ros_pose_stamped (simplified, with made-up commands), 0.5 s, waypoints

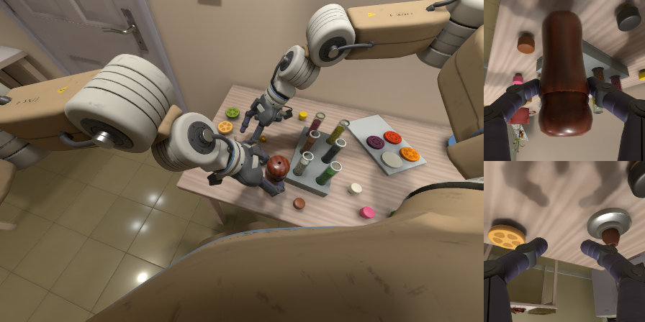R 405 -131 68, 9 48 -87, -98 18 0, 34, tips 0 -26 146, 0 25 146. L 230 -149 126, 0 -67 -75, 100 -1 1, 42, tips 0 29 146, 0 -30 146. Base. Head -18 59. Camera 89 -22 471, 49 -15 -86, -30 -95 0
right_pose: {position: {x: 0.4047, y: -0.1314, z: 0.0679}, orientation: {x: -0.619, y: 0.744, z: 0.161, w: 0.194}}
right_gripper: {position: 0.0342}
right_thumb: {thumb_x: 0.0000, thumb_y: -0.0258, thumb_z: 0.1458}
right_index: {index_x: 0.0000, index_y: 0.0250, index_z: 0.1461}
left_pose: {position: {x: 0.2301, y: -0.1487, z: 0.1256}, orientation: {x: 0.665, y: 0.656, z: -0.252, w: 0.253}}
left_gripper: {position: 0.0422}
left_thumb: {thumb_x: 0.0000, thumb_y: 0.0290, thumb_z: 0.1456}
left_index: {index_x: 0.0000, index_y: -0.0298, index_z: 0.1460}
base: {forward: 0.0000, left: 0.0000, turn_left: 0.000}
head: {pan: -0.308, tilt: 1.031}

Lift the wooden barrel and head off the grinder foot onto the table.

right_gripper: {position: 0.0345}
right_thumb: {thumb_x: 0.0000, thumb_y: -0.0259, thumb_z: 0.1458}
right_index: {index_x: 0.0000, index_y: 0.0250, index_z: 0.1460}
left_pose: {position: {x: 0.2243, y: -0.1512, z: 0.0875}, orientation: {x: 0.665, y: 0.657, z: -0.251, w: 0.253}}
left_gripper: {position: 0.0272}
left_thumb: {thumb_x: 0.0000, thumb_y: 0.0090, thumb_z: 0.1396}
left_index: {index_x: 0.0000, index_y: -0.0008, index_z: 0.1360}
base: {forward: 0.0001, left: -0.0001, turn_left: 0.000}
head: {pan: -0.308, tilt: 1.029}
